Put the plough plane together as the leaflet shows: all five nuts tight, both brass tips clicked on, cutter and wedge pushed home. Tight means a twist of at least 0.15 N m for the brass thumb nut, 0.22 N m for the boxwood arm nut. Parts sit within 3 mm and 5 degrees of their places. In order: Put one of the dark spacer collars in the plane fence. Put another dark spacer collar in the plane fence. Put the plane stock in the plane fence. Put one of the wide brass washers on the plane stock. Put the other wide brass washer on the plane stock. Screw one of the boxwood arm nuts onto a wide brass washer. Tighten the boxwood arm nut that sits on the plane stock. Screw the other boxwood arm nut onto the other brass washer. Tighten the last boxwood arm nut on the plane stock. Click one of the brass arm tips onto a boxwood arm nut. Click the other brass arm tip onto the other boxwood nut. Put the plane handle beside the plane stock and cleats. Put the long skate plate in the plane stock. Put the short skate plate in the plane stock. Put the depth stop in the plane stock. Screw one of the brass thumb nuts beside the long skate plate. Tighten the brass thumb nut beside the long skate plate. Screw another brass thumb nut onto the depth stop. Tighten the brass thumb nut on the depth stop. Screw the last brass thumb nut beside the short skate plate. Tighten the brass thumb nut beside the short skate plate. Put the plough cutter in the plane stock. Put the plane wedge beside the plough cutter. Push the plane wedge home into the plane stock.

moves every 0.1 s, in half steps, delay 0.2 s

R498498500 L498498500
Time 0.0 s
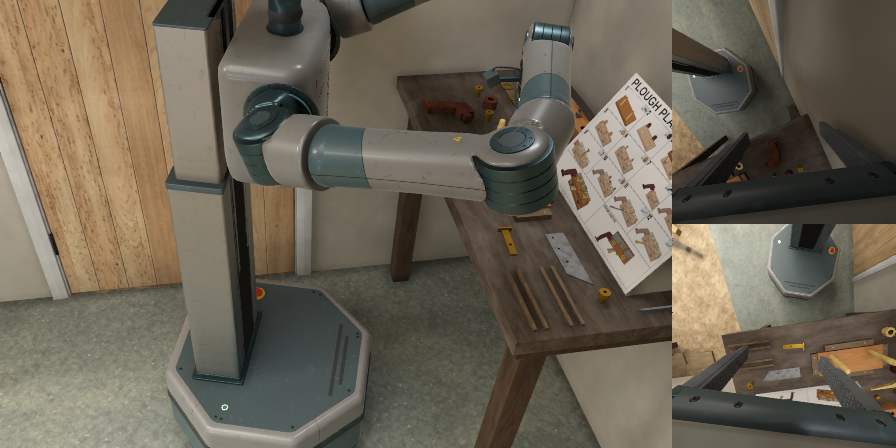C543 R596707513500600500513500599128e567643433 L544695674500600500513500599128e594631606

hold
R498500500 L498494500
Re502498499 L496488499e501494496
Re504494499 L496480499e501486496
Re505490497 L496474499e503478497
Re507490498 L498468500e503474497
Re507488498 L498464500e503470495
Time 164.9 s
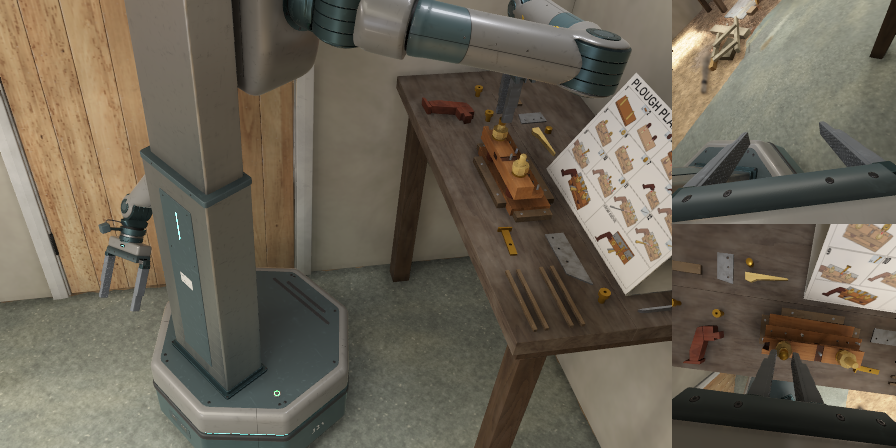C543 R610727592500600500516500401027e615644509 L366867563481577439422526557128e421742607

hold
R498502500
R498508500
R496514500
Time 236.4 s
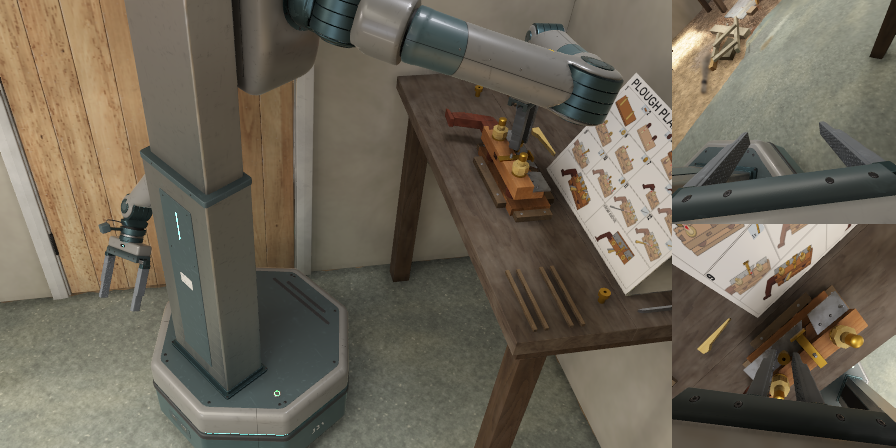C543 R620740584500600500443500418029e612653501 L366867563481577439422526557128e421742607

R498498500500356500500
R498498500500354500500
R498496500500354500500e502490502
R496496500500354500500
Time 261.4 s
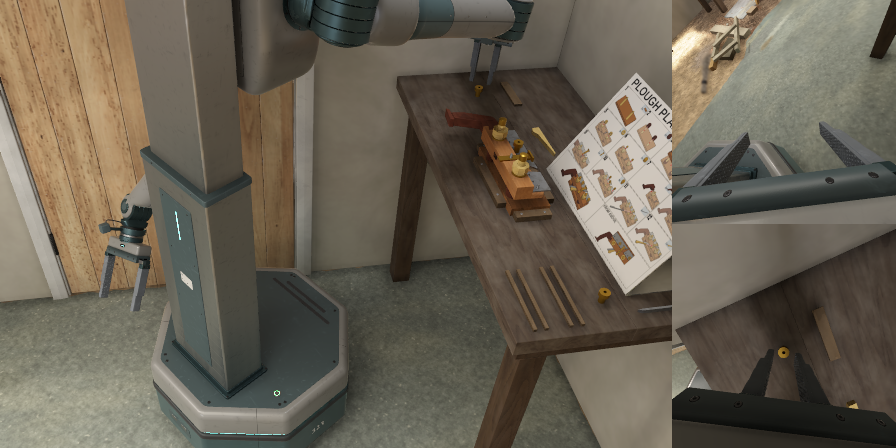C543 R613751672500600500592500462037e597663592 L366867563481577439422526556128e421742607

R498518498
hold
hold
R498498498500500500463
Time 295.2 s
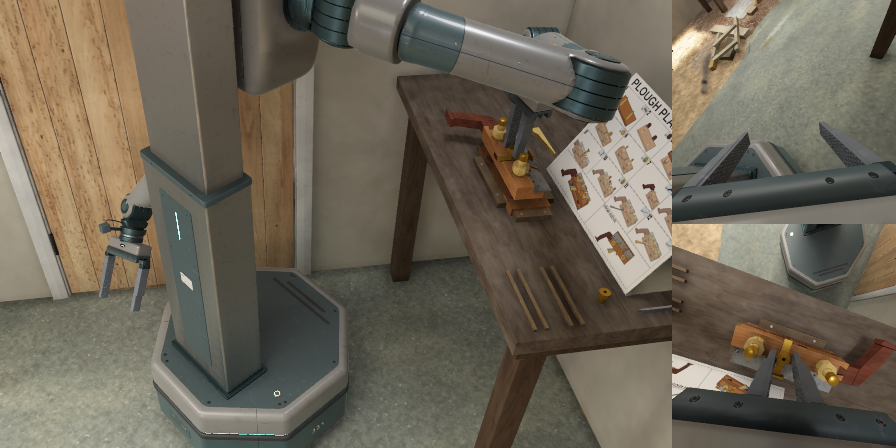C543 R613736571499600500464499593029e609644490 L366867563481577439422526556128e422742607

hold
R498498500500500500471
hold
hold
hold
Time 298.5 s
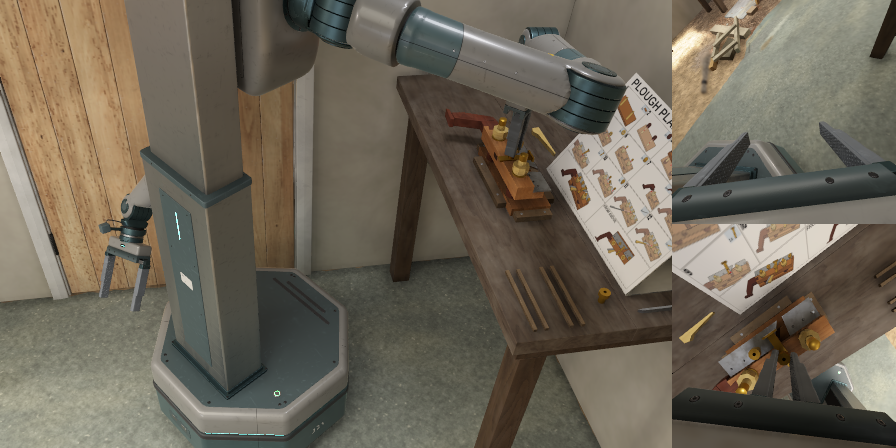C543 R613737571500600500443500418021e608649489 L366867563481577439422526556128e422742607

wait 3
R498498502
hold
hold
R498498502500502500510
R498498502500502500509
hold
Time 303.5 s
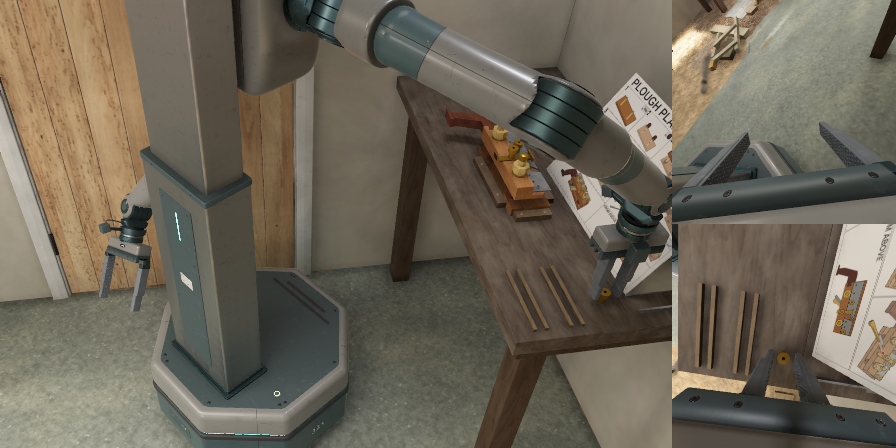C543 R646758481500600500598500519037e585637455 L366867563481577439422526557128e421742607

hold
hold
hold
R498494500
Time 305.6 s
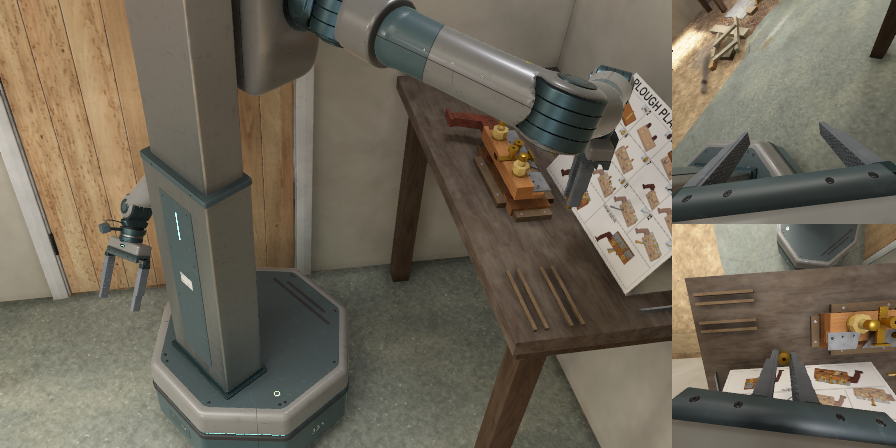C543 R633732525500600500498500600020e588637459 L366867563481577439422526557128e421742607

R466516595502424500500
R476516567502446500500e533514547
R483514542500466500500
R491508520500482500500
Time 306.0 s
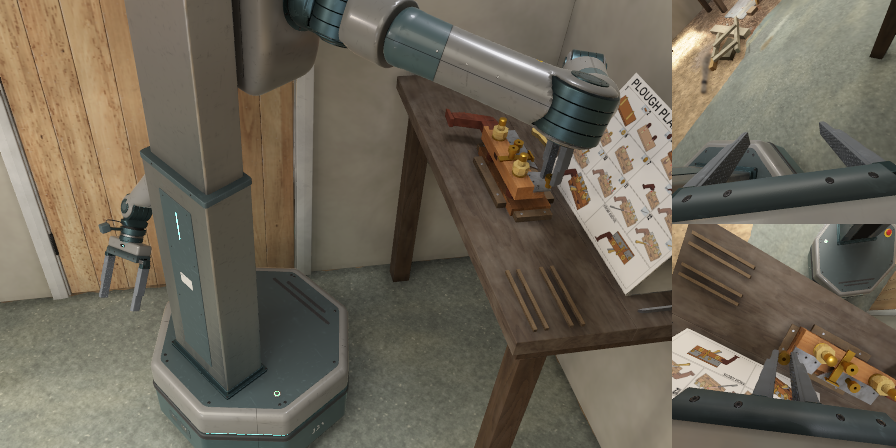C543 R627735544500600500447500585020e597642469 L366867563481577439422526557128e421742607

hold
R496500502
hold
hold
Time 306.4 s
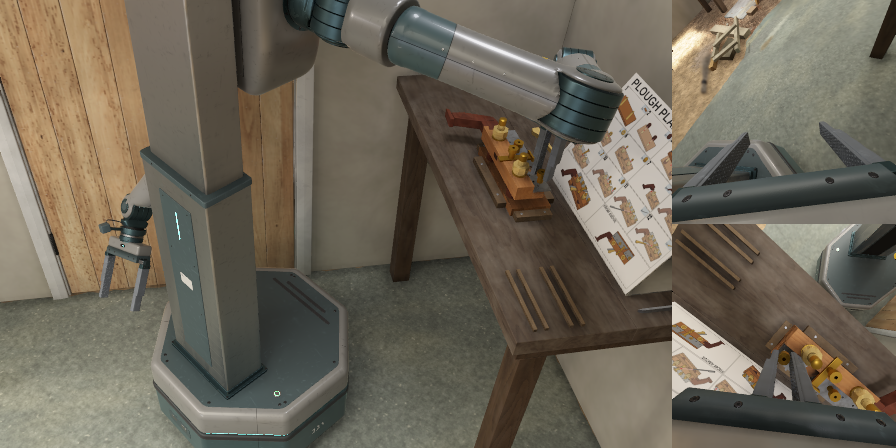C543 R625737550500600500434500575020e600642473 L366867563481577439422526557128e421742607

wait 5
R498502498
R498506498
R498510498
R498512498
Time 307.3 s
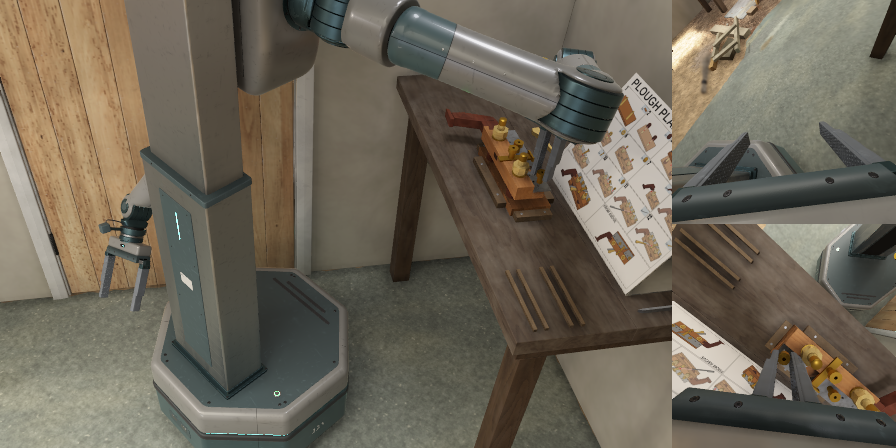C543 R625737550500600500434500575020e600643473 L366867563481577439422526557128e421742607

R498512498
R496510500
hold
hold
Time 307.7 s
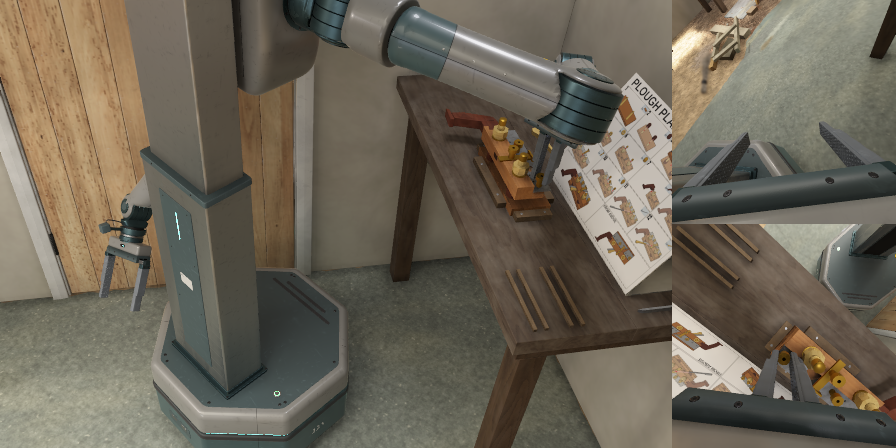C543 R625740549500600500434500575020e600643474 L366867563481577439422526557128e421742607

R498498500
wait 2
R498498500500546500500
R498498500500592500500
R498498500500628500500
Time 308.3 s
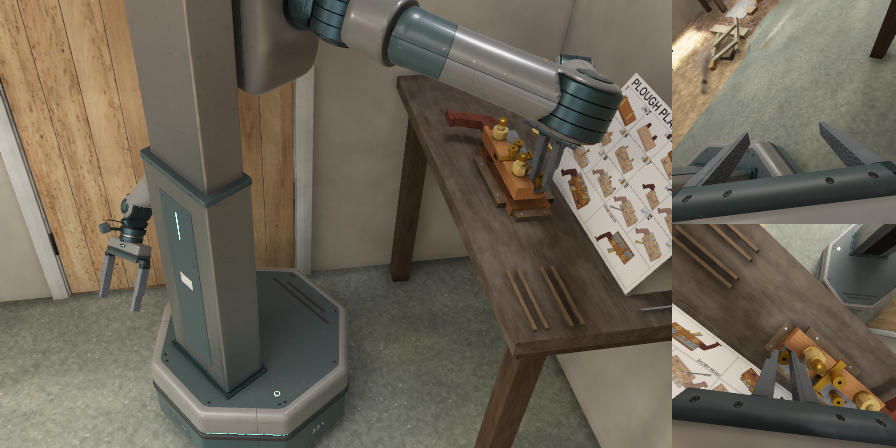C543 R625740549500600500435500576020e600643474 L366867563481577439422526557128e421742607

R498498500500640500500
R498498500500644500500
R498498500500644500500
R498498500500646500500
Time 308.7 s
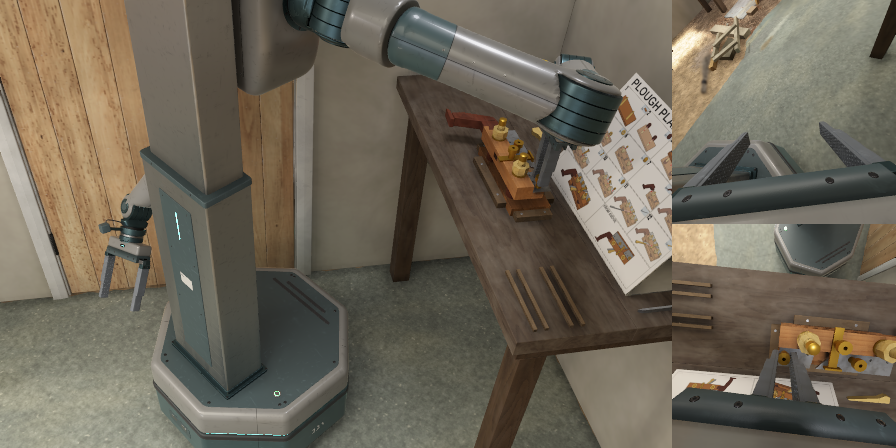C543 R625740549500600500500500600020e600644474 L366867563481577439422526557128e421742607

R498498500500646500500
R498498500500646500500
R498498500500644500500e502496502
R498498500500644500500
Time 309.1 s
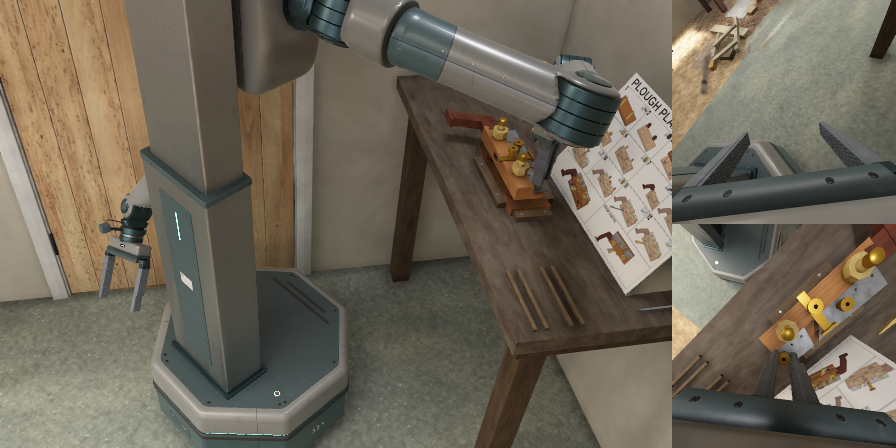C543 R625740549500600500574500567020e600645474 L366867563481577439422526557128e421742607

R498498500500644500500
R498498500500646500500
R498498500500646500500
R498498502500646500500
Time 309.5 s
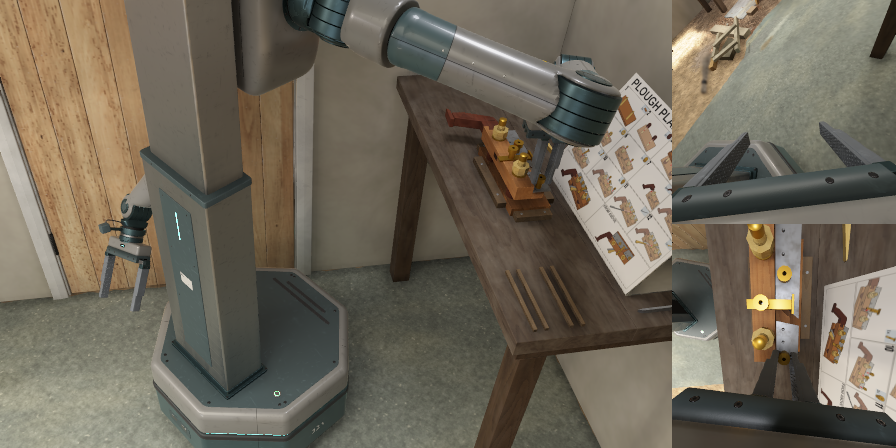C543 R625740549500600500600500491020e600644474 L366867563481577439422526557128e421742607

R498498502500646500500
R498496502500644500500
R498496500500644500500
R498496500500644500500e500496498
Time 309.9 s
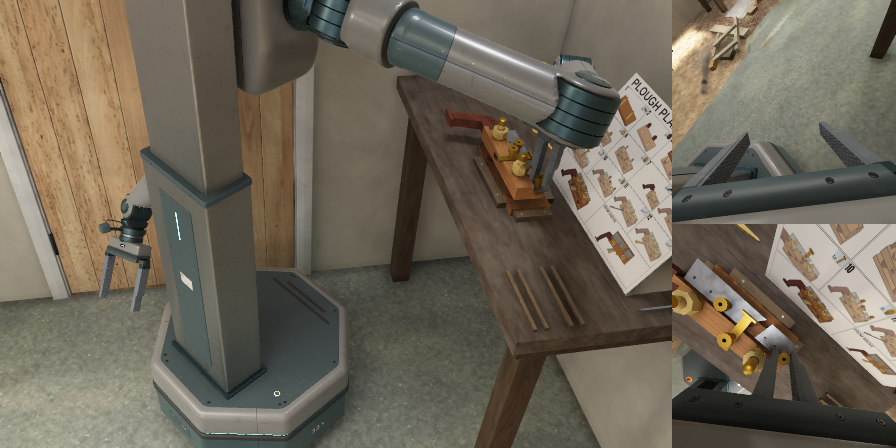C543 R625740549500600500559500419020e600645474 L366867563481577439422526557128e421742607

R498496500500646500500
R498496500500646500500
R498496500500646500500
R498496500500646500500
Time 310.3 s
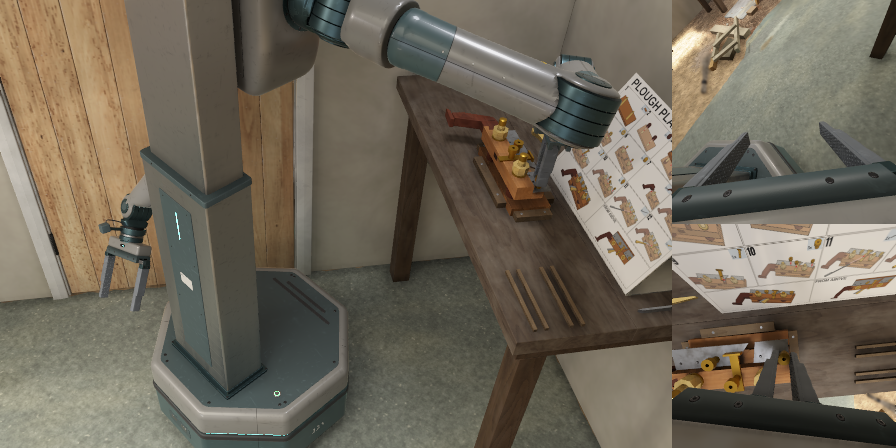C543 R625740549500600500480500402020e600645473 L366867563481577439422526557128e421742607

R498496500500644500500
R498496500500642500500
R498496500500632500500
R498496500500594500500
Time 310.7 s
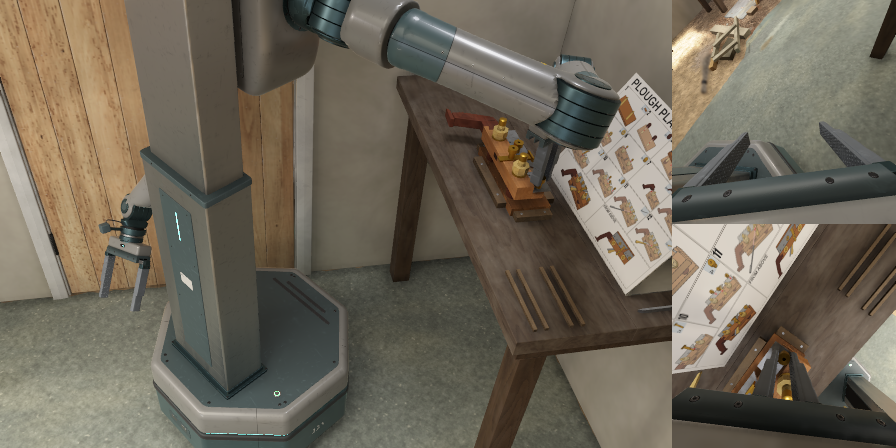C543 R625740549500600500414500449020e600645473 L366867563481577439422526556128e421742607

Re502494502
hold
R498496500500506500500
hold
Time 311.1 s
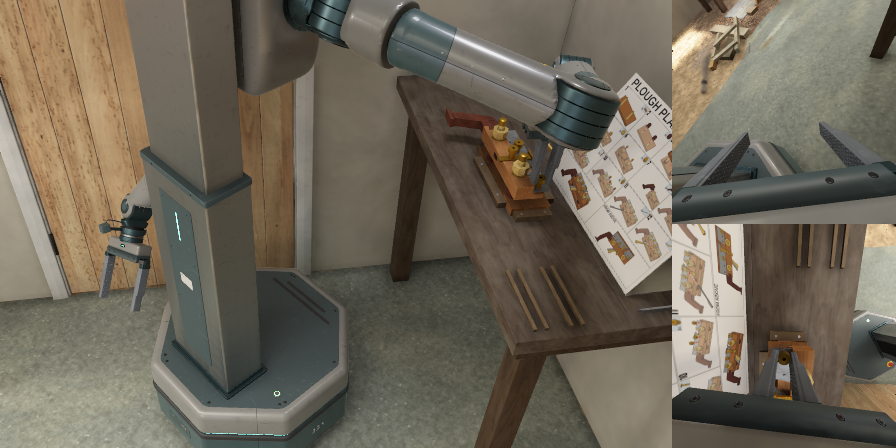C543 R625740549500600500400500497020e600645473 L366867563481577439422526556128e421742607

hold
hold
R498496500500500500510
R498496500500500500509
hold
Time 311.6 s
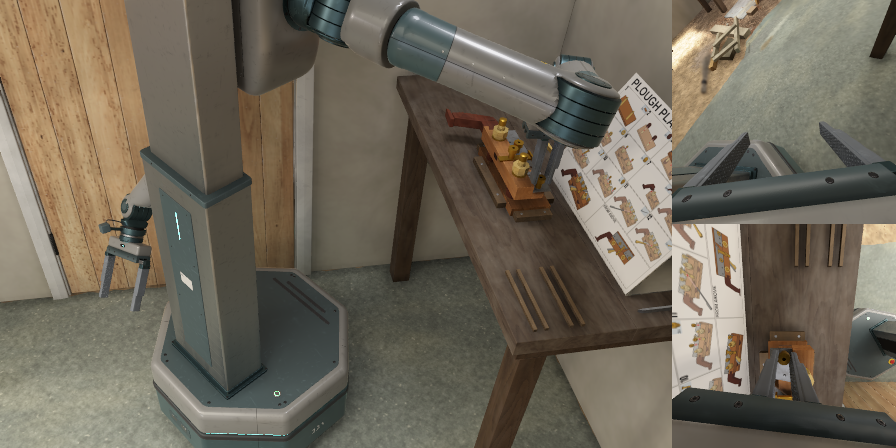C543 R625740549500600500400500498020e600645473 L366867563481577439422526557128e421742607

hold
R496498500500474500500
R496498500500430500500
R498498500500390500500
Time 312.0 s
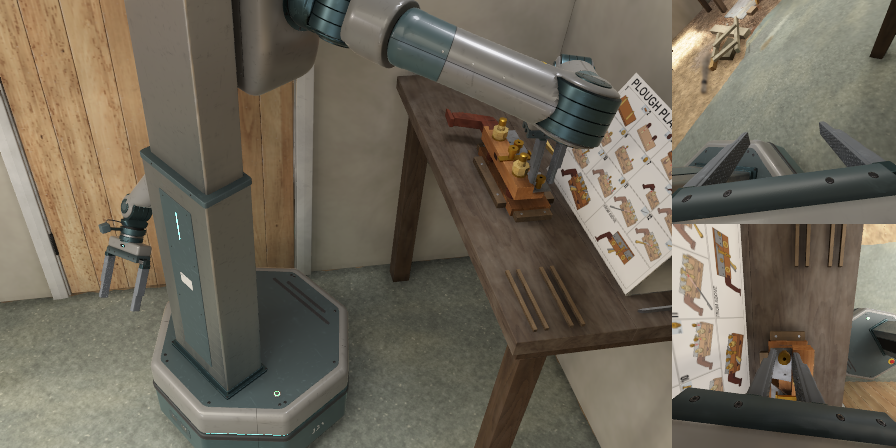C543 R625740549500600500400500498029e600645473 L366867563481577439422526557128e421742607

R498498500500366500500
R498498500500358500500
R498498500500356498500
R498498500500356498500
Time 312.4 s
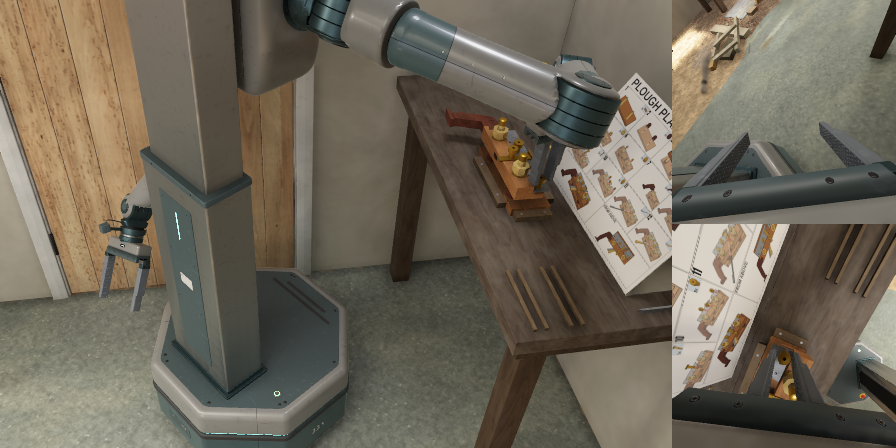C543 R625740549500600500413500450029e600645473 L366867563481577439422526557128e421742607

R498496500500356500500
R496496500500354500500e502492500
R496496500500354500500
R498498500502354500500
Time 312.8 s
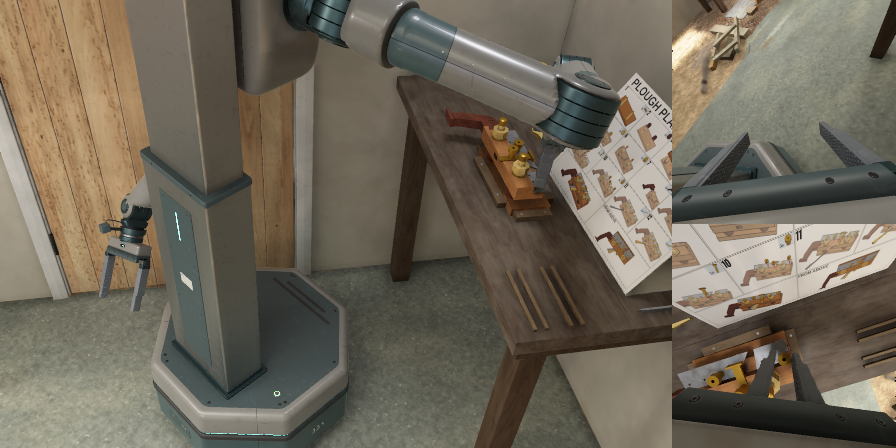C543 R625740549500600500479500402029e600645473 L366867563481577439422526557128e421742607

R498498500500356500500
R498498500500356500500
R498498500500356500500
R498498500500354500500
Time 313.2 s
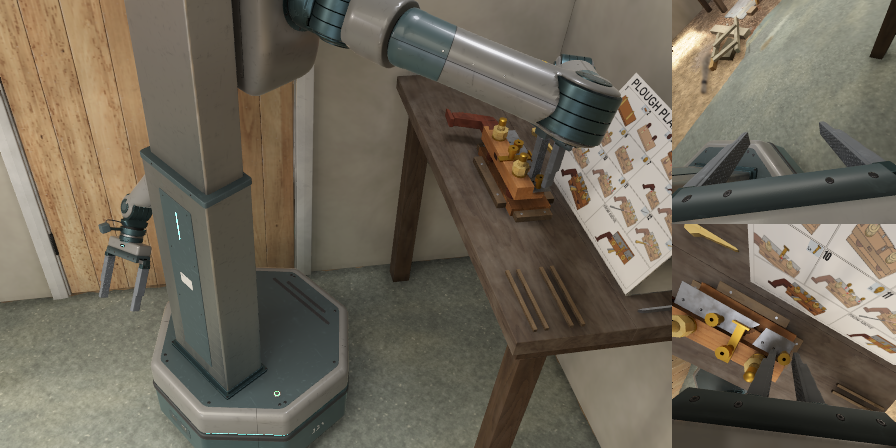C543 R625740549500600500559500419029e600644474 L366867563481577439422526556128e421742607

R498496500500354500500
R496496500500354500500
R496498500500356500500
R496498500500356500500e502494502
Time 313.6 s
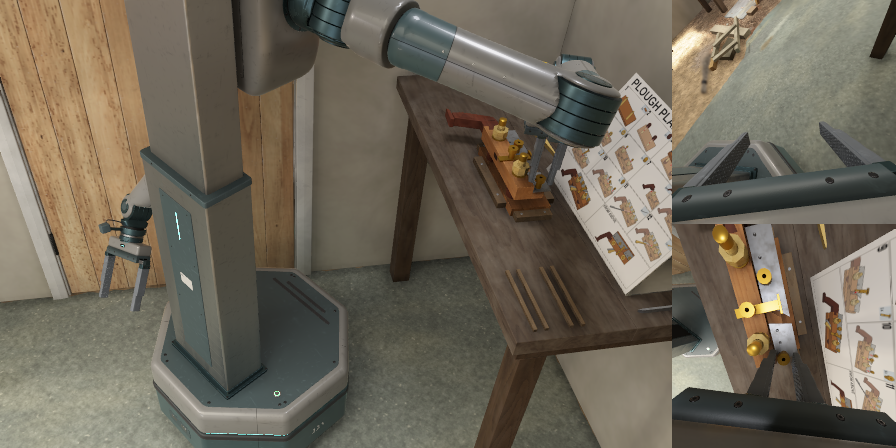C543 R625740549500600500599500489029e600645474 L366867563481577439422526556128e422742607

R498498500500356500500
R498496500500354500500
R498498500500354500500
R498498500500354500500
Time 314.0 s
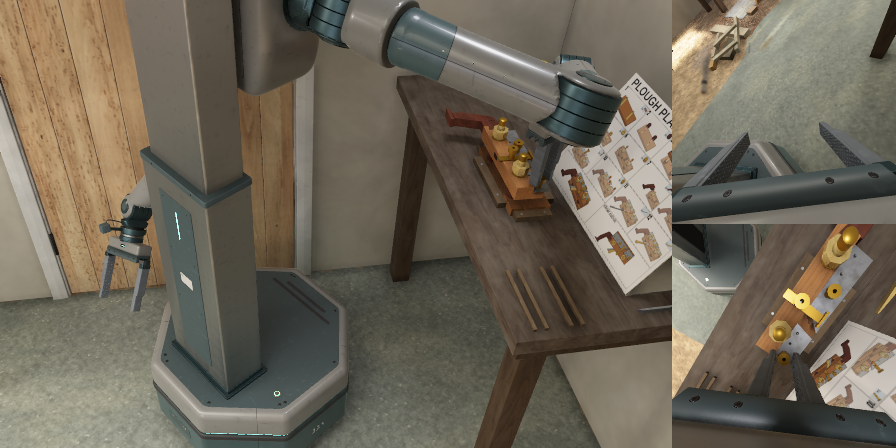C543 R625740550500600500575500566029e600644474 L367867563481577439422526557128e421742607

R498498500500356500500
R498498500500356500500
R496498498500356500500
R498496500500376500500
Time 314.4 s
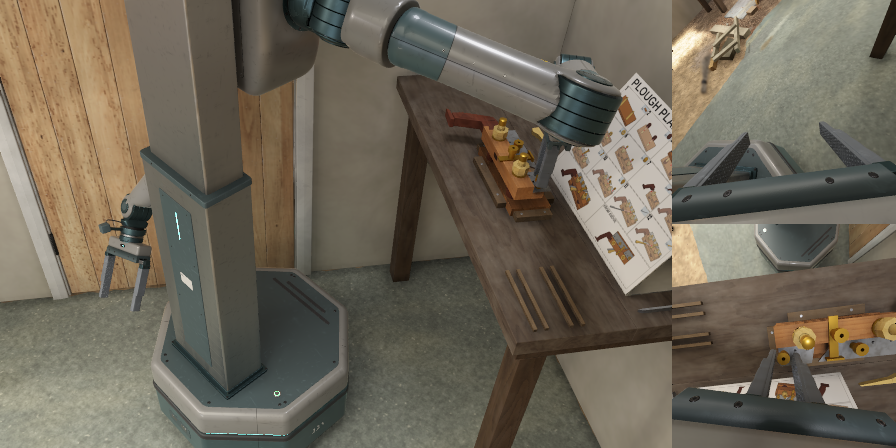C543 R625740550500600500500500600029e600644474 L366867563481577439422526557128e421742607

R498496500500414500500
R498496500500454500500
R498498500500480500500
hold
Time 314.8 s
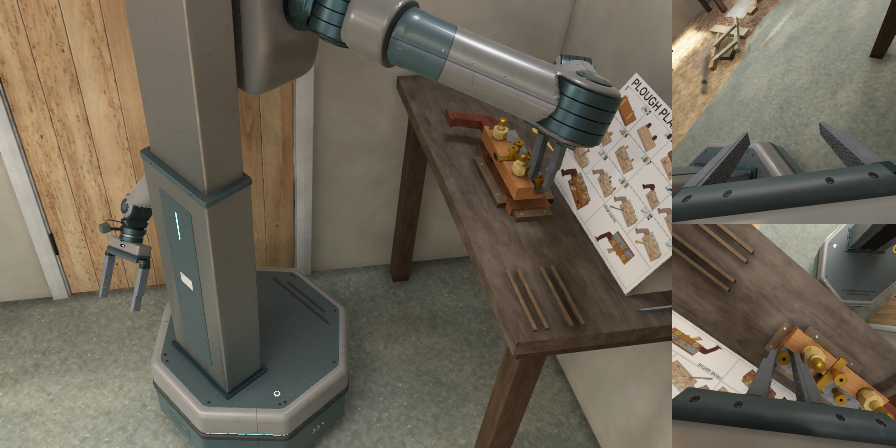C543 R625740549500600500434500575029e600644474 L366867563481577439422526557128e421742607

hold
hold
R496498500500500498471
hold
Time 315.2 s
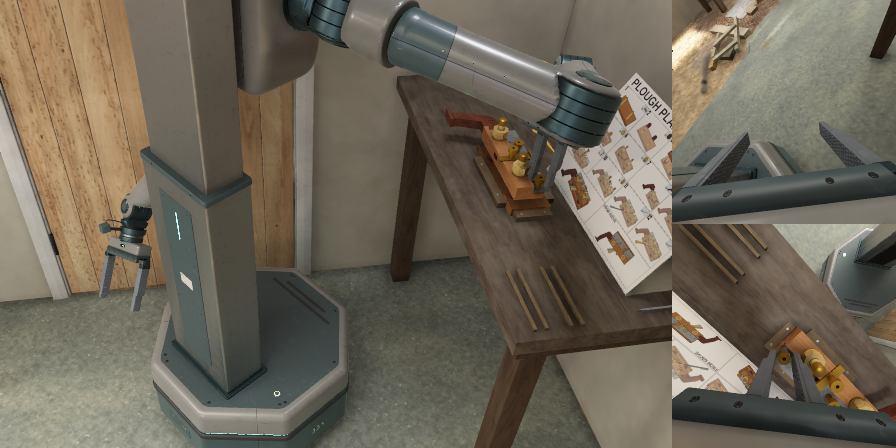C543 R625740549500600500428500569029e600644474 L366867563481577439422526557128e421742607

hold
hold
R498496500500508500500e502492500
R498498500500546500500
R498498500500592500500
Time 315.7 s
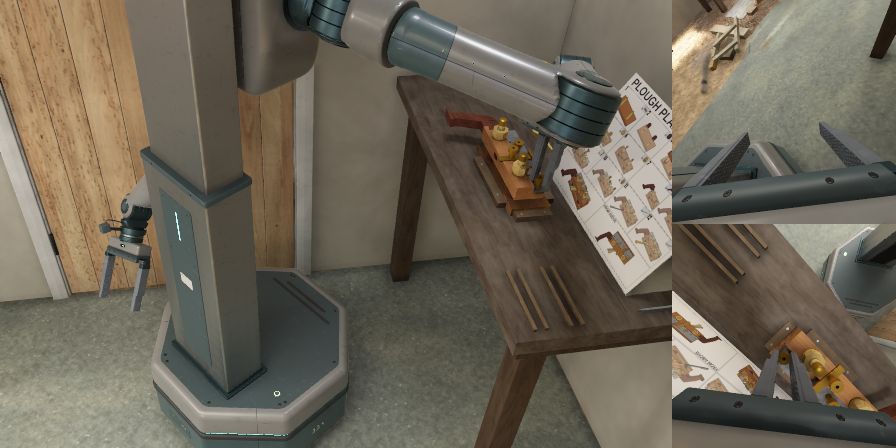C543 R625740549500600500428500569020e600644474 L366867563481577439422526557128e421742607

R498498500500624500500
R496498500500638500500
R496498500500644500500
R496498500500646500500
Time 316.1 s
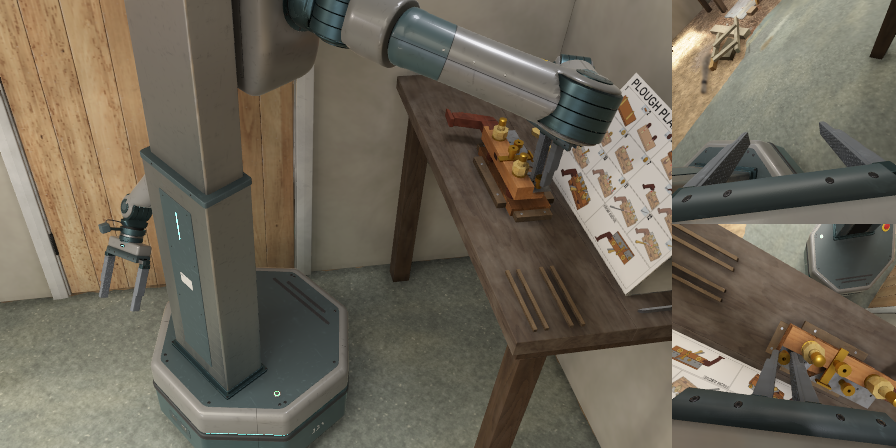C543 R625740549500600500461500592020e600644474 L366867563481577439422526556128e421742607

R496498500500646500500
R496498500500644500500
R496498500500644500500e502496502
R496498500500644500500
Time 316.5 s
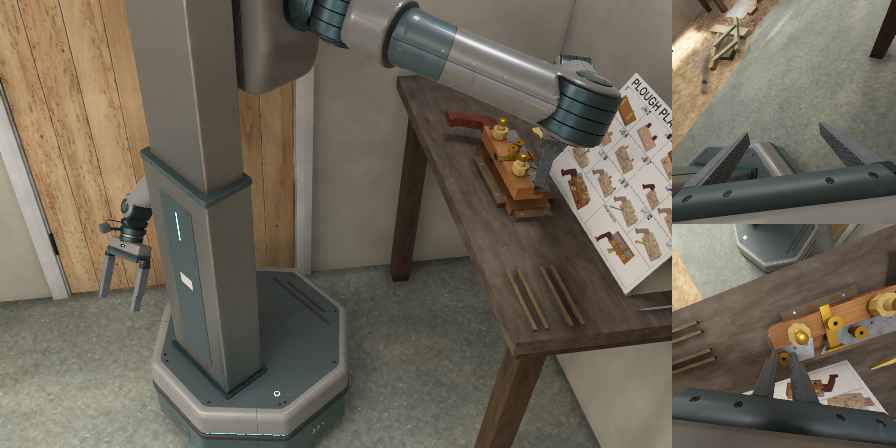C543 R625740549500600500542500591020e600644474 L366867563481577439422526557128e422742607

R496498502500646500500
R498498502500646500500
R498498502500646500500
R498498502500646500500
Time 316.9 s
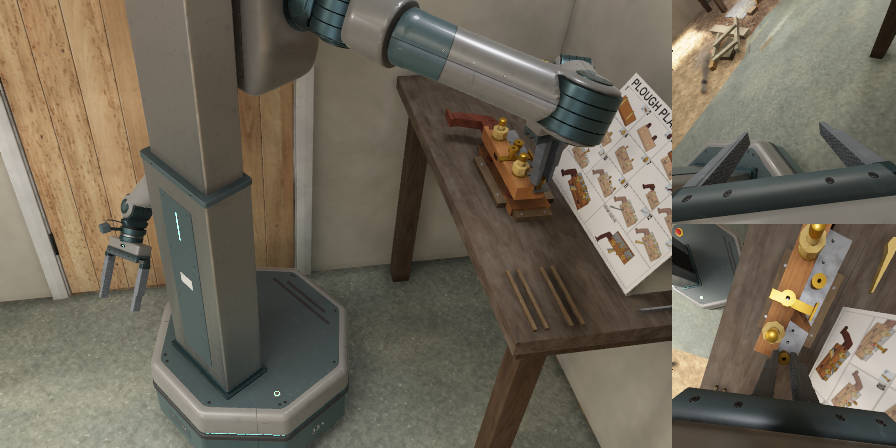C543 R625740549500600500595500530020e600644474 L366867563481577439422526557128e421742607

R498498502500644500500
R498498502500644500500
R498498502500644500500
R498498502500646500500e500496498
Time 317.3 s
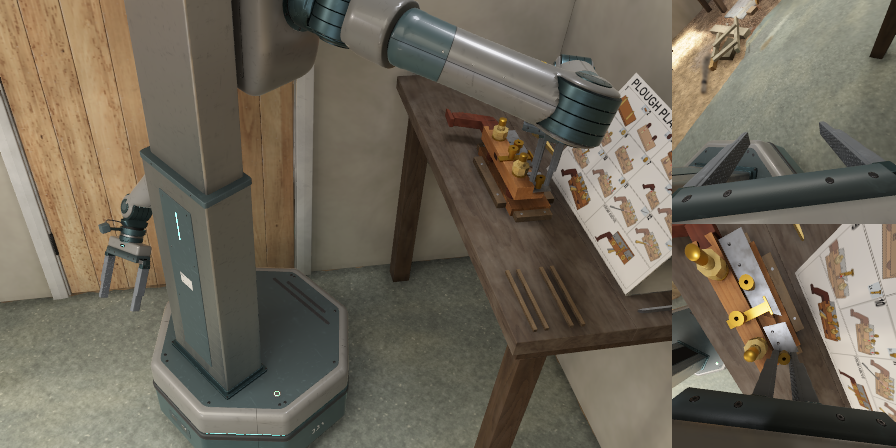C543 R625740549500600500586500449020e600645474 L366867563481577439422526557128e421742607

R498498502500646500500
R500498502500646500500
R500498500500646500500
R500498500500646498500
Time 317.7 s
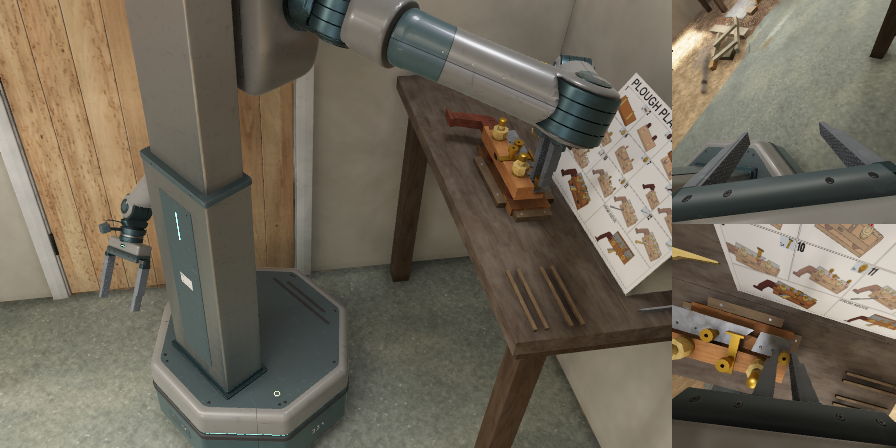C543 R625741549500600500520500402020e600645474 L366867563481577439422526557128e421742607

R500498500500644498500
R500498500500644500500
R500498500500644500500
R498498500500638500500e502496502
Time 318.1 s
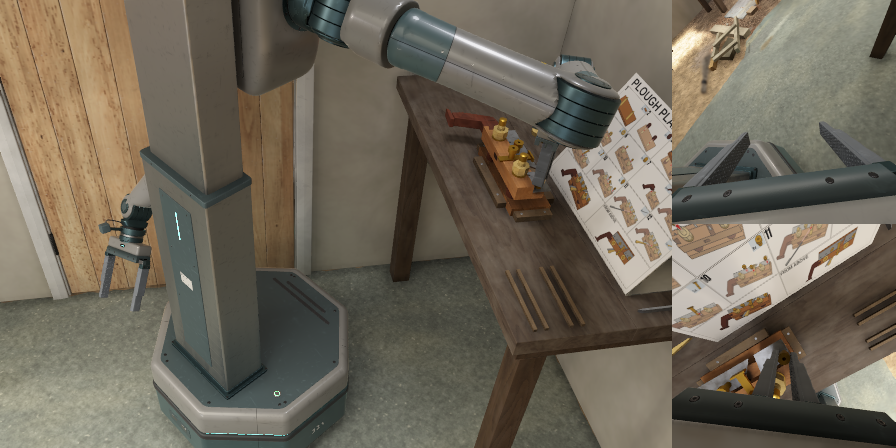C543 R625741549500600500440500420020e600645473 L366867563481577439422526557128e421742607

R498498500498600500500
hold
hold
R498496500500506500500
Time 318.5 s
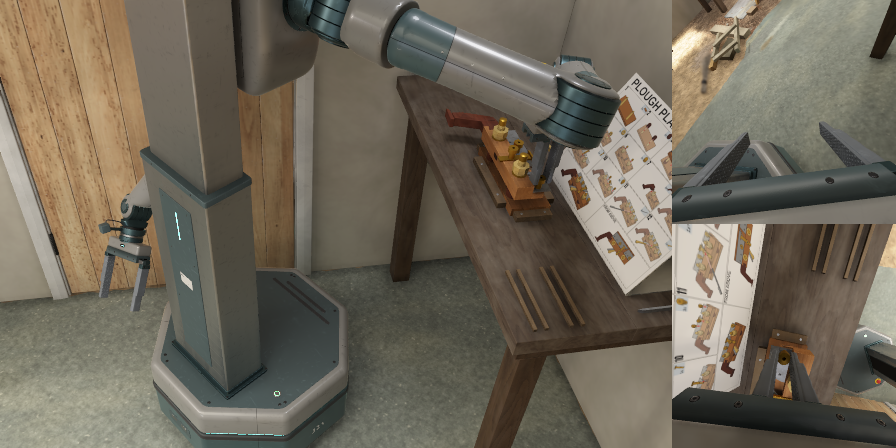C543 R625741550500600500401500483020e600645473 L366867563481577439422526557128e421742607

hold
hold
hold
hold
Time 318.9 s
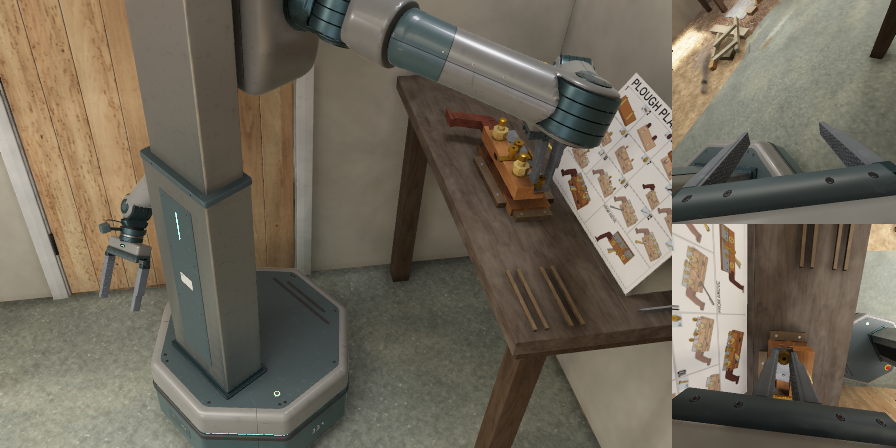C543 R625741550500600500400500492020e600645474 L366867563481577439422526556128e422742607

R498496500500500500510
R498496500500500500509
hold
hold
R498498500500492500500
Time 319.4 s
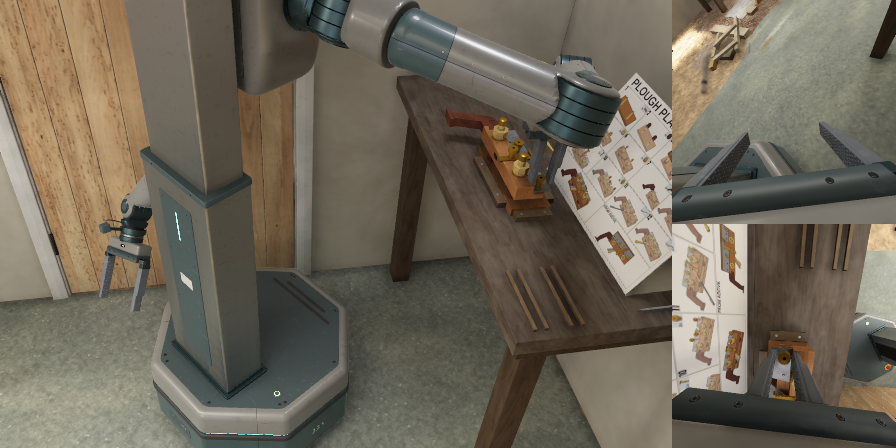C543 R625740550500600500400500492029e600645474 L367867563481577439422526557128e422742607

R498498500500454500500
R496498500500408500500
R496498500500376498500
R496498500500362498500
R498498500500356500500
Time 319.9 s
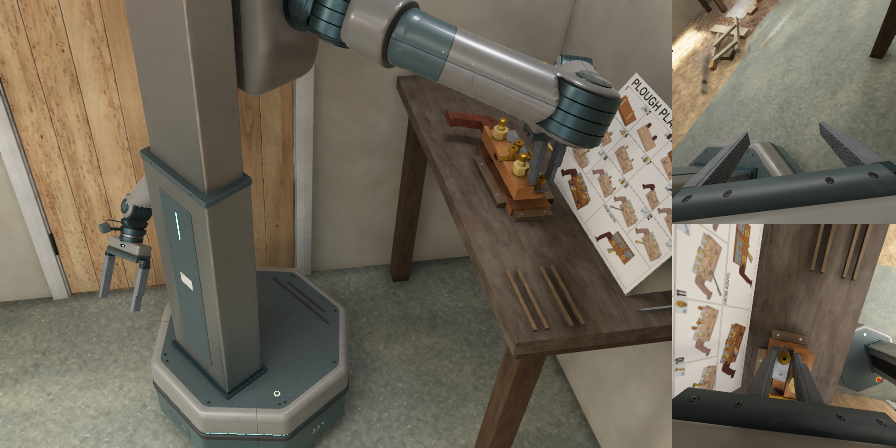C543 R625740550500600500404500471029e600645474 L366867563481577439422526557128e421742607

R498498500500354500500
R498498500500354500500
R498498500500356500500
R496498500500356500500e500496498
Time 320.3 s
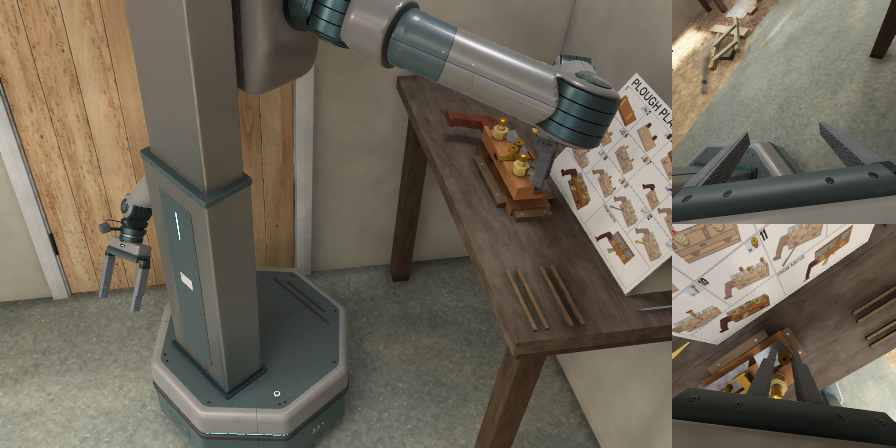C543 R625740550500600500455500411029e600645474 L366867563481577439422526557128e421742607

R496496500500356500500
R498496500502354500500
R498496500502354500500
R498498500500354500500
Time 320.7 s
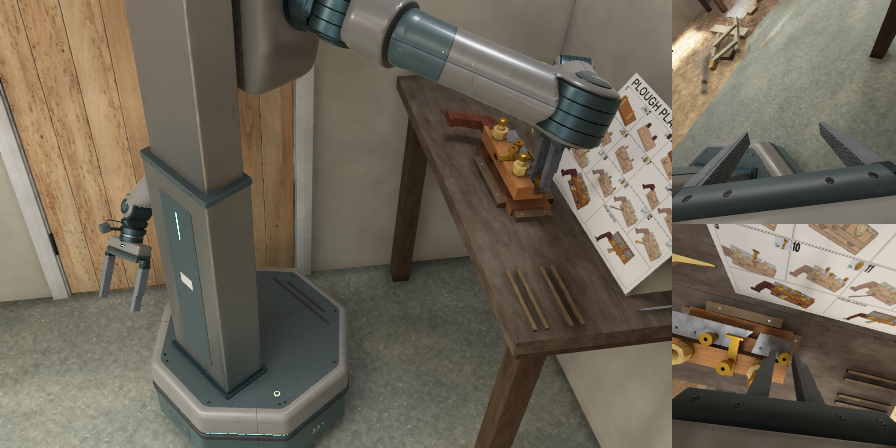C543 R625741549500600500536500407029e600645474 L366867563481577439422526556128e421742607

R498498500500356500500
R498498500500356500500e502496502
R498498500500356500500
R498496500500354500500
